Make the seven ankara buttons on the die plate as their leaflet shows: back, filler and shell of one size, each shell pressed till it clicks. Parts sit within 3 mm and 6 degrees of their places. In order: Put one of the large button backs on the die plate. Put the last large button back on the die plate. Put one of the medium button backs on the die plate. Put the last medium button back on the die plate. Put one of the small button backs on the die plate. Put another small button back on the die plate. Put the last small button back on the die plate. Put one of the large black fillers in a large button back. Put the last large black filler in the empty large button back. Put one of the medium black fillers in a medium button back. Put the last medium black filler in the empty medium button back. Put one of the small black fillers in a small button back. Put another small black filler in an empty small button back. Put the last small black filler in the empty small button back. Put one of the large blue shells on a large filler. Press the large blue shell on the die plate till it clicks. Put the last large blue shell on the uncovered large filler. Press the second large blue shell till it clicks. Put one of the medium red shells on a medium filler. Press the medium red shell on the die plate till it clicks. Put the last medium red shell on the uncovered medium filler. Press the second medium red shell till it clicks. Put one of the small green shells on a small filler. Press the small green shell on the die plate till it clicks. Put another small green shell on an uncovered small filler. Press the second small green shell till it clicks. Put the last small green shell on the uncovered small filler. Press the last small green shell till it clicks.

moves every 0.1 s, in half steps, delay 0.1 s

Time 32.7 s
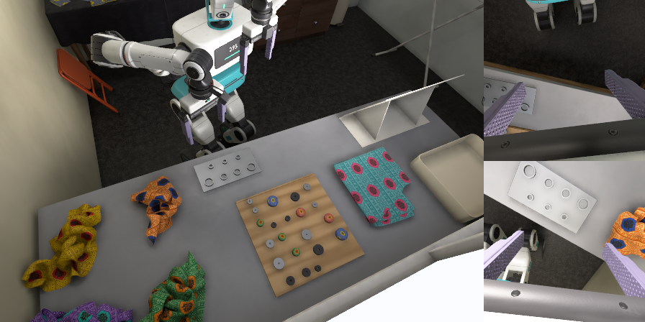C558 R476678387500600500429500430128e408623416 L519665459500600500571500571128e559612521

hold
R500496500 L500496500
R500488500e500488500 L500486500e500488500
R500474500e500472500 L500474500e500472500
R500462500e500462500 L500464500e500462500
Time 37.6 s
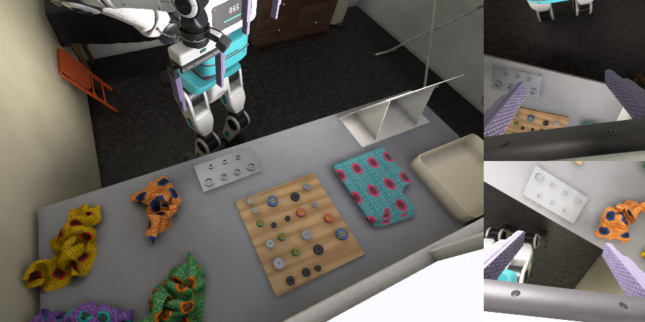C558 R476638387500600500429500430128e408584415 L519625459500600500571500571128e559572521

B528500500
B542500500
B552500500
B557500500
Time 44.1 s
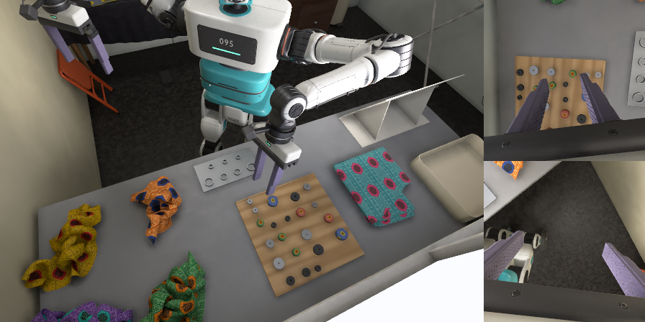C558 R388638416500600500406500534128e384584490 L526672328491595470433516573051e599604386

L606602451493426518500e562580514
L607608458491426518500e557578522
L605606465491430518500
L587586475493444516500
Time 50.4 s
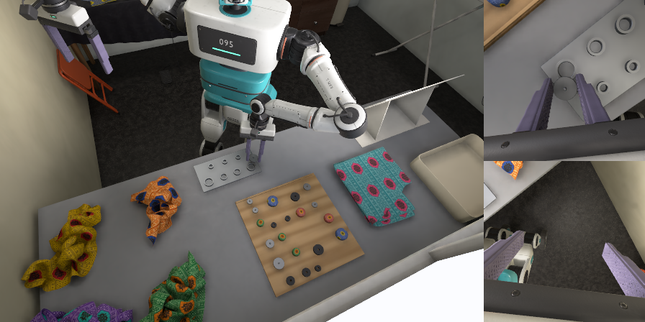C558 R388637416500600500406500534128e385584490 L520731393497597475401500511038e582642371

hold
hold
L497502470
L494504444e516476505
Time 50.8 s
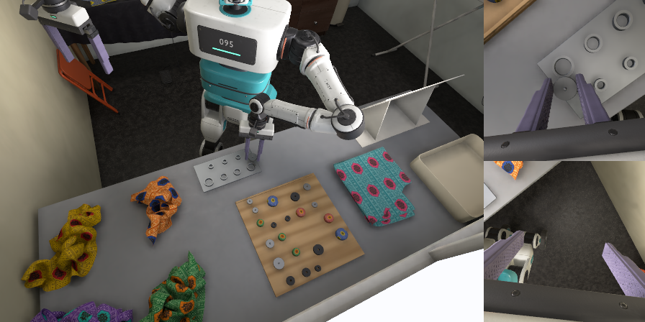C558 R388638416500600500406500534128e385584490 L520732393497597476401500511038e582642371

L496506454e508482504
L497508478e504498502
L500512494
L500514500
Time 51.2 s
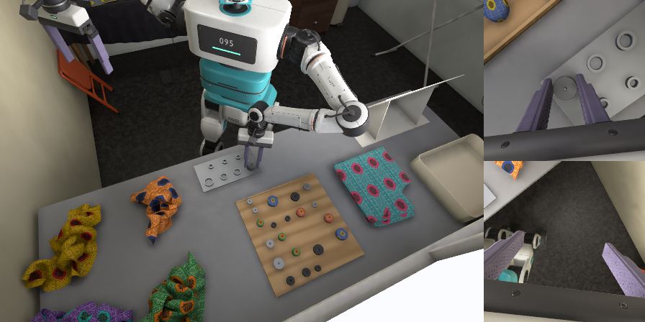C558 R388638416500600500406500534128e384583490 L519733385497597476401500511038e584640372

L500514500
L500512500
L500506500
hold
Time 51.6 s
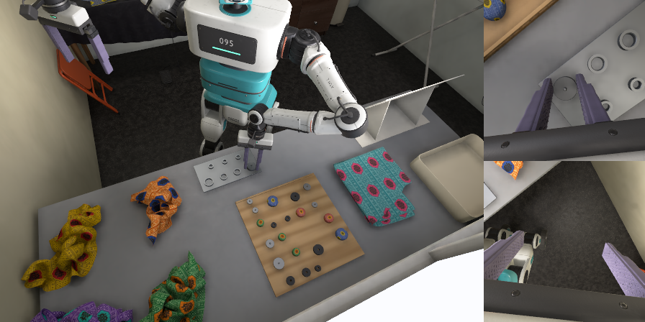C558 R388638416500600500406500534128e384583490 L519735385497597476401500511038e584642372

hold
L500504500500500500510
hold
hold
hold
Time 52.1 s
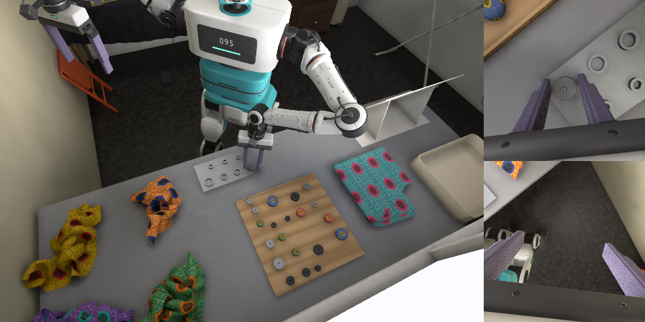C558 R388638416500600500406500534128e384584490 L519736385497597476401500511048e584642372

L500490500
L500470500
L500454494
L505446484
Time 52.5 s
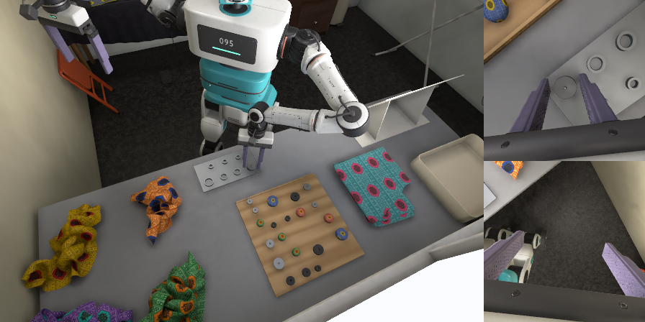C558 R388638416500600500406500534128e384583490 L519730385497597476401500511048e585639372

L509456464498500500503e524462509
L514478436496500500500
L519496415496500500500
L521500399494500500500
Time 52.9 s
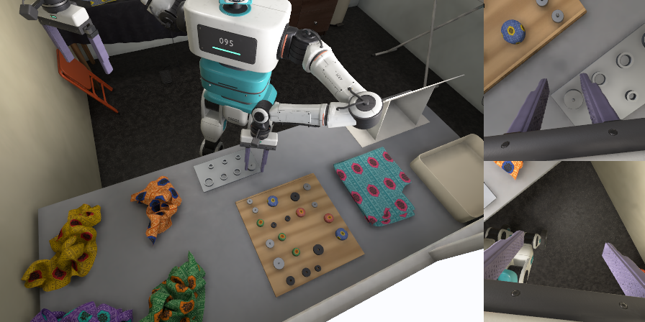C558 R388638416500600500406500534128e384583490 L521724375497597474401500511051e590633374

L524500393494500500500
L524500393494500500500e524488513
L524498393494500502500e518490511
L524498393492500502500e510492506
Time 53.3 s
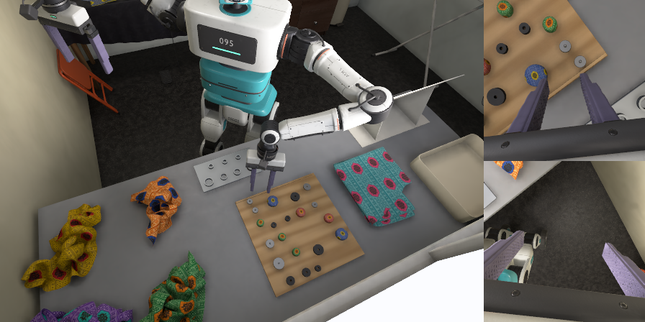C558 R388637416500600500406500534128e384583490 L526725352497596471401500511051e597632378

L526500393
L524500393494500500500
L524498393492500500500
L524498393492500502500
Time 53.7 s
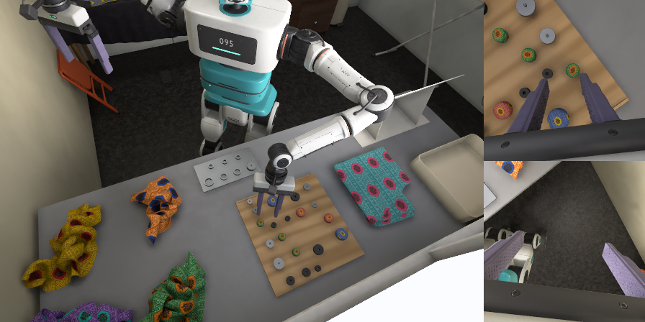C558 R388638416500600500406500534128e385584490 L532725328497594467401500511051e598631378

L524498393492500502500
L524500393
L521504397494500500500e463508481
L519512407492500500500
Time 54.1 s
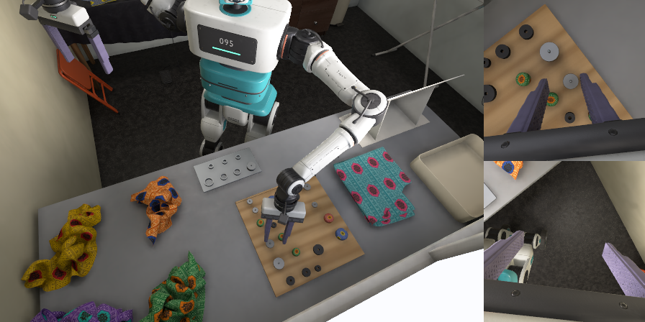C558 R388637416500600500406500534128e385584490 L537724304496593463401500511051e593633376

L517522423
L512530444496500502500
L507526468
L502514488
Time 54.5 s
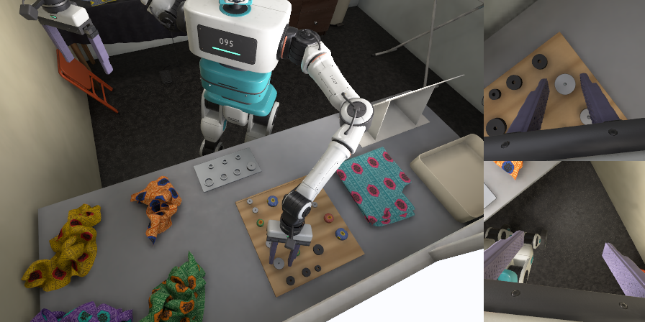C558 R388638416500600500406500534128e385584490 L541730289495592461401500511051e584638372

hold
hold
hold
L498514500
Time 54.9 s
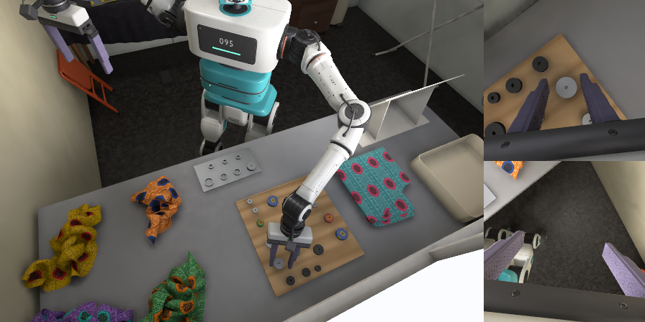C558 R388638416500600500406500534128e385584490 L541730289495592460401500511051e584639372

L496528502
L498526502
L500516500
hold
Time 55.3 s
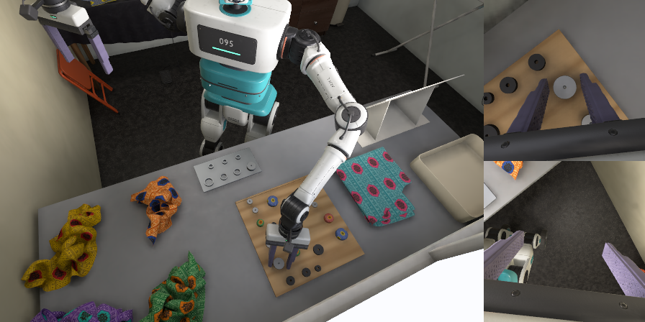C558 R388638416500600500406500534128e385584490 L540735289495592460401500511051e583641371

hold
L500500500500500500481
hold
hold
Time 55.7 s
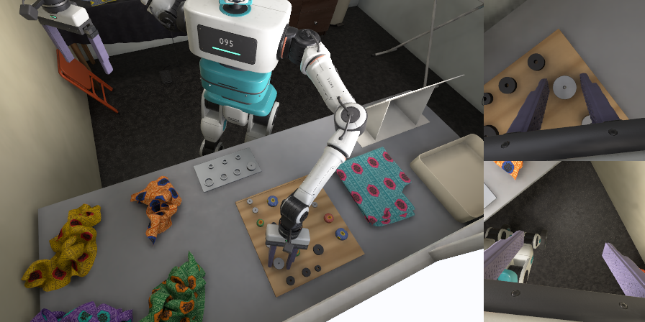C558 R388638416500600500406500534128e385584490 L540735289495591460401500511039e583641371

hold
L500496500
L500480500500500500492
L498460502
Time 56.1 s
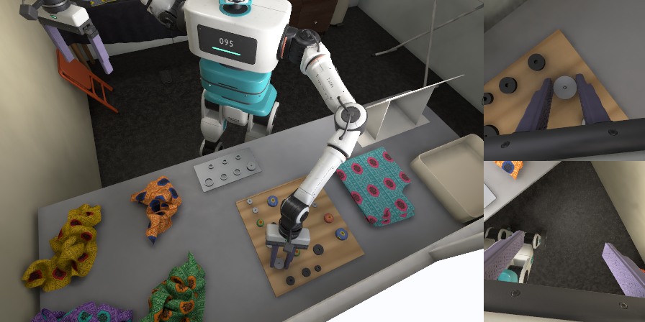C558 R388638416500600500406500534128e385584490 L540733289495591460401500511038e583640371

L494456508
L485464520500502500504
L473480539
L458494561500504498500
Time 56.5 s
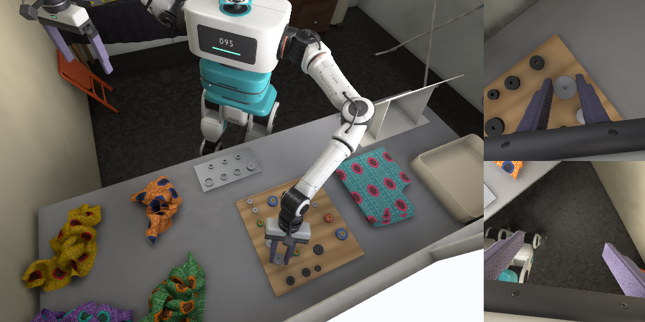C558 R388638416500600500406500534128e385584490 L537726293495591460401500512037e587636373

L446500574500506498500e506484502
L441502582502508500500e504486500
L437502584502508502500e498490500
L437502586502508500500e494494498
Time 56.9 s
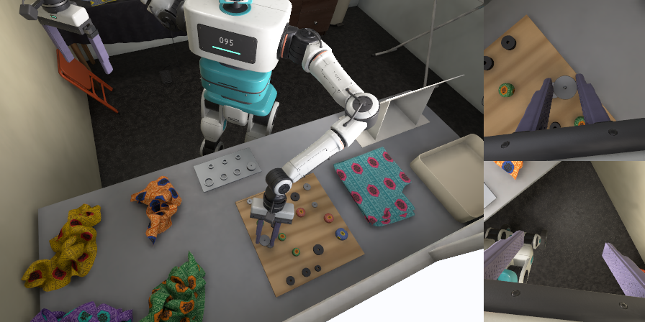C558 R388638416500600500406500534128e384583490 L524726311493591460401500517037e588633373

L437500586500508500500e484496493
L439500586500508500500e478498491
L439500586502508500500e470500489
L437502586502508500500e468504489
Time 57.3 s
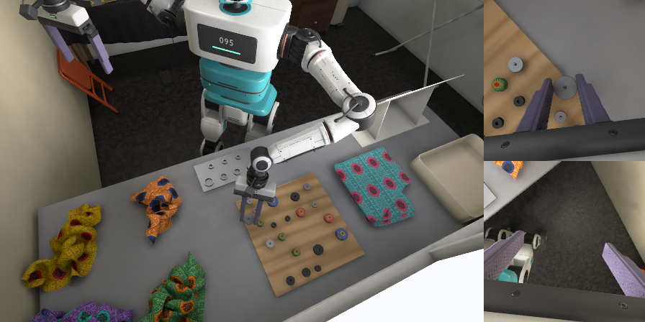C558 R388637416500600500406500534128e384583490 L511726329491591460403500523037e583632371

L437502586502508500500e456502487
L439500584500508500500
L439498584500508500500
L439502586502506500500
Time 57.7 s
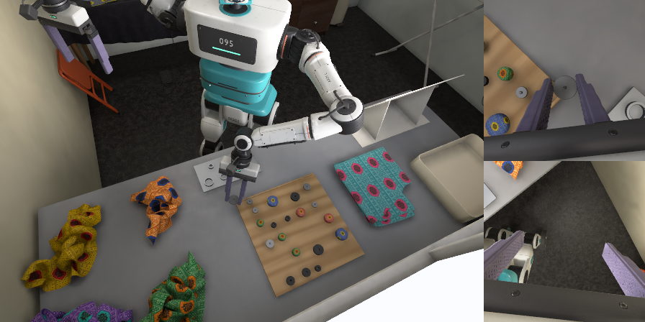C558 R388637416500600500406500534128e385583490 L497726348489591461404500529037e573634368

L437500586500506500500e430512490
L437500584500508500500e428508492
L443504580502508500500e430508496
L450508570502506500500
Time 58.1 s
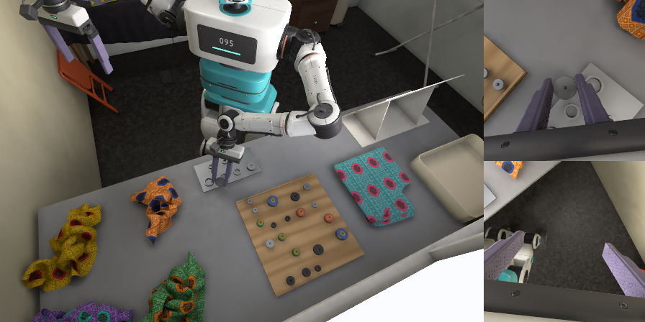C558 R388638416500600500406500534128e384583490 L485726364487591461406500533037e561635367

L460510553500506500500
L475512535
L487510518
L496504506
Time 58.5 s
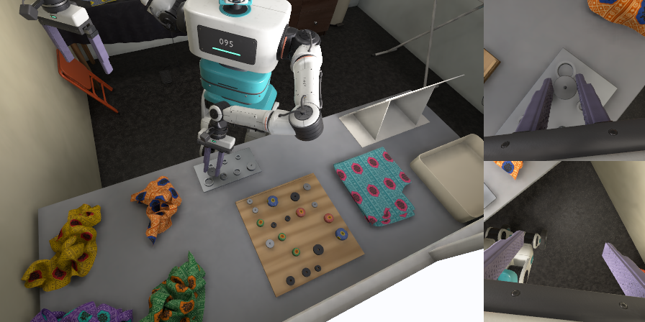C558 R388638416500600500406500534128e385584490 L478728375486591462407500536037e549639367

hold
hold
L491500472
L482504449
L485516459
